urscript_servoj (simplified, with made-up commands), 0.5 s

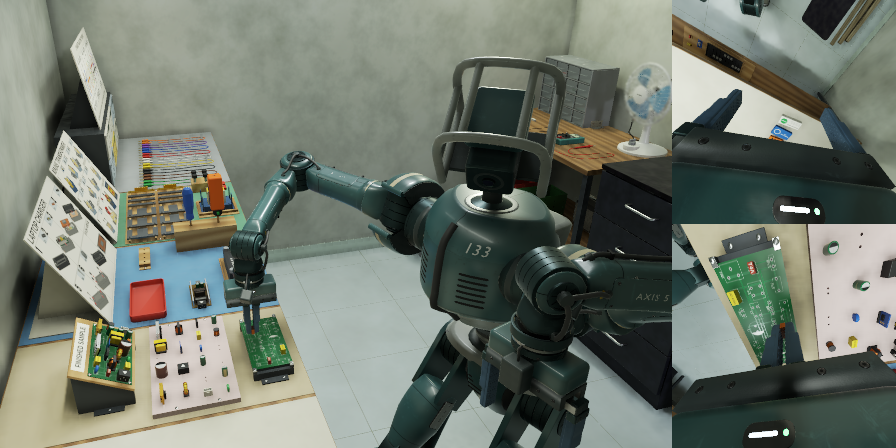R joints 110 74 -121 116 -91 77 -32, 385 -346 62, 1 0 -100, 96 -29 1, 6. L joints -4 121 25 108 125 -97 28, 350 366 316, 0 0 -100, 0 100 0, 110. Torso joints 353. Base. Camera 869 710 865, -51 -75 -43, -83 56 0
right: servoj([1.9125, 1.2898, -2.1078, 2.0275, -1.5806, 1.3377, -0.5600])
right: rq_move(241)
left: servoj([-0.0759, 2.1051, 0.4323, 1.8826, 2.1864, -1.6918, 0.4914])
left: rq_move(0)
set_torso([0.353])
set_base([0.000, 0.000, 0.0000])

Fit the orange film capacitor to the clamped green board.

right: servoj([1.8953, 1.5485, -2.1164, 2.2293, -1.6996, 1.3922, -0.5837])
right: rq_move(255)
set_base([0.000, 0.000, 0.0001])
